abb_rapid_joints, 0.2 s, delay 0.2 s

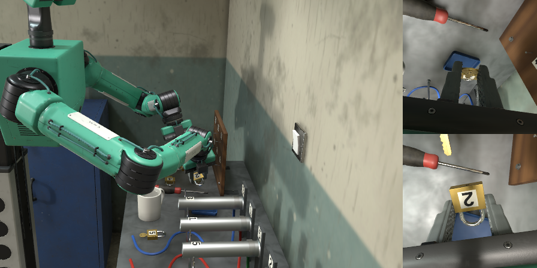R joints 71 31 -88 99 80 -59 -45, 569 -7 924, 4 45 -89, 93 31 20, 39. L joints 48 34 -60 122 -133 89 -5, 522 72 977, 34 -26 -91, 92 27 27, 21. Torso joints 711. Base. Camera 523 -1419 1622, 3 94 -35, 100 -2 4
T_ROB_R: MoveAbsJ [70.6,30.5,-88.3,98.6,80.4,-58.7,-45.1], vmax, fine, tool0;
T_ROB_R: g_MoveTo 39.2;
T_ROB_L: MoveAbsJ [48.3,33.7,-59.8,121.7,-132.8,89.2,-4.9], vmax, fine, tool0;
T_ROB_L: g_MoveTo 20.7;
Set_torso [711.1];
Set_base [0.0,0.0,0.0];

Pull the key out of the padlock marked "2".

T_ROB_R: MoveAbsJ [73.9,18.7,-91.9,72.9,84.3,-68.5,-50.5], vmax, fine, tool0;
T_ROB_R: g_MoveTo 29.4;
T_ROB_L: MoveAbsJ [57.6,35.5,-66.9,121.4,-133.0,89.5,-30.4], vmax, fine, tool0;
T_ROB_L: g_MoveTo 0.2;
Set_torso [712.2];
